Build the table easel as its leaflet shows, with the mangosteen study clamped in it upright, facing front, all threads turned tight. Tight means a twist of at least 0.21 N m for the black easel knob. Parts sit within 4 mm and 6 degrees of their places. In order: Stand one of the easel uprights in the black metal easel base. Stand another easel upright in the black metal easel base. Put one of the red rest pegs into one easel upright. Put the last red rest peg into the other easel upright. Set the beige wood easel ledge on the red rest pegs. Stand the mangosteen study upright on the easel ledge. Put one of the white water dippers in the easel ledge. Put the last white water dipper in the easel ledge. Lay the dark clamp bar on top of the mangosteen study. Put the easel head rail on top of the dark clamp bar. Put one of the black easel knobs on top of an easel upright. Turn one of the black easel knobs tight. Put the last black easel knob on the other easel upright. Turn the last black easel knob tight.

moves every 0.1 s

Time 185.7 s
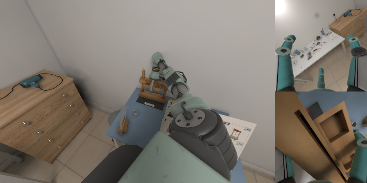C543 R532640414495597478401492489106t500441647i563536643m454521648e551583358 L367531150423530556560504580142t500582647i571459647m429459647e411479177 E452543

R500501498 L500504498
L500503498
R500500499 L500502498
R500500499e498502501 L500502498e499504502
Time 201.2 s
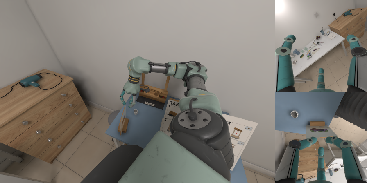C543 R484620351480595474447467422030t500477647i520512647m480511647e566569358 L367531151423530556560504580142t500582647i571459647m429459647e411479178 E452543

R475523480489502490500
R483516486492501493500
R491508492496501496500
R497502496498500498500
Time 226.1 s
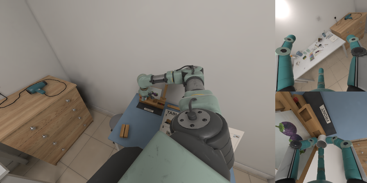C543 R516655404511594533402515488027t500480646i520511646m481511647e568572356 L367531150423530556560504580142t500582647i571459647m429459647e411479177 E452543

R516507520504503499500
R509510511
R504509504
R501505501
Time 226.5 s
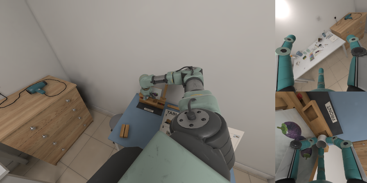C543 R520658408512593535402516491027t500480646i520511646m481511647e568573356 L367531150423530556560504580142t500582647i571459647m429459647e411479177 E452543

Rt500506498i493494497
hold
hold
hold
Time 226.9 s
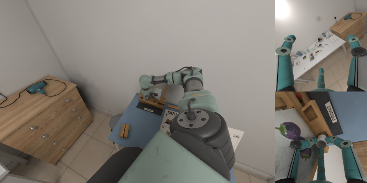C543 R519659408512593535402517491027t500479647i520511646m482511646e568573356 L367531150423530556560504580142t500582647i571459647m429459647e411479177 E452543

hold
R500500498
R501501497
R501503496
R502504496500501499500
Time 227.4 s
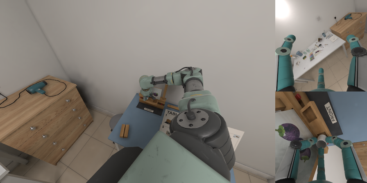C543 R520660408512593535402517491027t500479647i520511646m482511646e568574356 L367531150423530556560504580142t500582647i571459647m429459647e411479177 E452543

R501504497
R501504499
R500503501
R500502501
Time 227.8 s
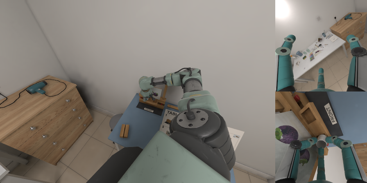C543 R520661408514593535402517491027t500479647i520511646m482511646e567575356 L367531150423530556560504580142t500582647i571459647m429459647e411479177 E452543

R500501501
R500501501
R501501501
R501501500
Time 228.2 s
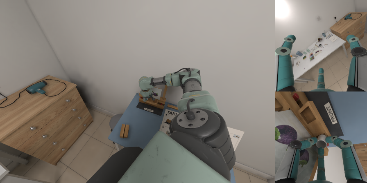C543 R520662408513593535402517491027t500479647i520511646m481511646e566575356 L367531150423530556560504580142t500582647i571459647m429459647e411479177 E452543

R501502500i492496496
R500504499
R500504499e495500502
R500504498
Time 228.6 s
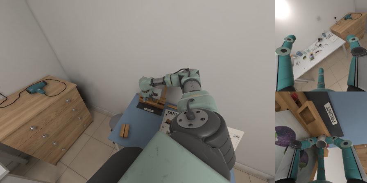C543 R520664408514593535402518491027t500479647i519511646m481510646e566576356 L367531150423530556560504580142t500582647i571459647m429459647e411479177 E452543

R500503498
hold
hold
hold
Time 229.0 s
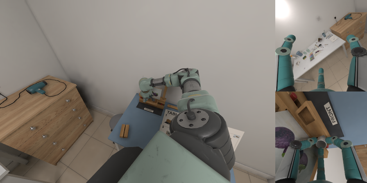C543 R520665408513593535402517491027t500479647i519511646m481510646e565576356 L367531150423530556560504580142t500582647i571459647m429459647e411479177 E452543

hold
R500500498
R500501498t500507497i494495497
hold
R500501498
R500501498
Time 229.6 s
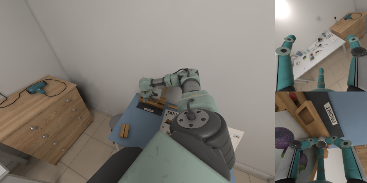C543 R520665408513593535402517492027t500479647i519511646m481510646e565576356 L367531150423530556560504580142t500582647i571459647m429459647e411479177 E452543

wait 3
R500499499500500500500
hold
hold
Ri495495498
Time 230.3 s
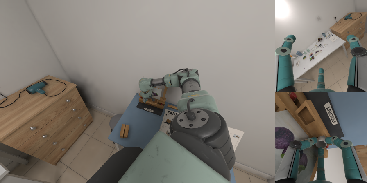C543 R520665409514593535402518492027t500479646i519511645m481510646e565576357 L367531150423530556560504580142t500582647i571459647m429459647e411479177 E452543

R500498499
hold
hold
R501499499
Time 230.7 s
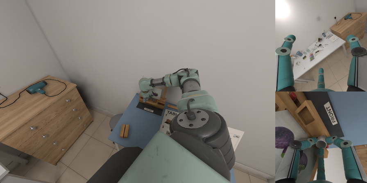C543 R520665409514593535402518492027t500479646i520511646m481510646e565576357 L367531150423530556560504580142t500582647i571459647m429459647e411479177 E452543

Rt500505498i496497498m506497497
Rt500501499i499499499m502499499
Rt500499500i501500500m499500500
Rt500498500i502501500m498501500
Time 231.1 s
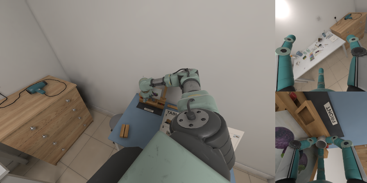C543 R520665409514593535402517492030t500478647i520511646m480511646e565576357 L367531150423530556560504580142t500582647i571459647m429459647e411479177 E452543

Rt500497500i503502500m497502500
Rt500496500i504502500m497502500
hold
Ri504502501
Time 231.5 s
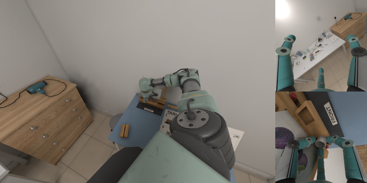C543 R520665409514593535402518491036t500474647i522512645m477513647e565576357 L367531150423530556560504580142t500582647i571459647m429459647e411479177 E452543

R500498499
R500496497t500499500i501501501
R499492495i499500500m500501500
R498483492
